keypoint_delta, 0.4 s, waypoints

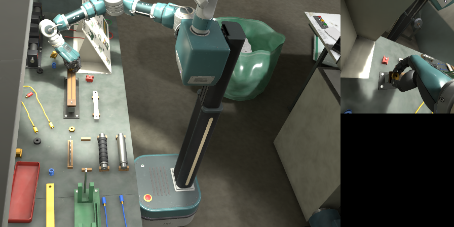R -235 1295 1460, 0 100 0, 96 0 -28, 18, tips 16 30 124, 24 63 125, 6 64 126, -9 40 60, -21 39 54. Base. Camera 1389, 13 72 69, 98 -18 0

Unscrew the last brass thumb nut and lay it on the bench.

R499499501516499475482499524t500514496i499494499m499493497r500501497l500501498 B500500500
